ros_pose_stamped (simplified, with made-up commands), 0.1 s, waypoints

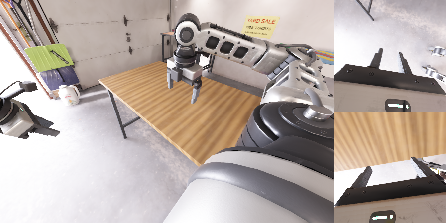R 333 -410 222, 10 -14 -98, -99 7 -11, 108. L 578 -14 160, 22 -38 -90, -98 -4 -22, 40. Base. Head -48 40. Camera 97 -63 473, 51 -57 -64, -74 -67 0
right_pose: {position: {x: 0.3328, y: -0.4098, z: 0.2221}, orientation: {x: 0.677, y: -0.731, z: 0.087, w: 0.011}}
right_gripper: {position: 0.1079}
left_pose: {position: {x: 0.5784, y: -0.0142, z: 0.1603}, orientation: {x: 0.689, y: -0.689, z: 0.216, w: 0.058}}
left_gripper: {position: 0.0403}
base: {forward: 0.0000, left: 0.0000, turn_left: 0.000}
head: {pan: -0.839, tilt: 0.697}

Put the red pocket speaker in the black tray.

right_pose: {position: {x: 0.3389, y: -0.3989, z: 0.2221}, orientation: {x: 0.677, y: -0.731, z: 0.087, w: 0.010}}
left_pose: {position: {x: 0.5781, y: -0.0141, z: 0.1597}, orientation: {x: 0.688, y: -0.689, z: 0.219, w: 0.060}}
left_gripper: {position: 0.0401}
base: {forward: -0.0006, left: 0.0000, turn_left: 0.000}
head: {pan: -0.834, tilt: 0.698}
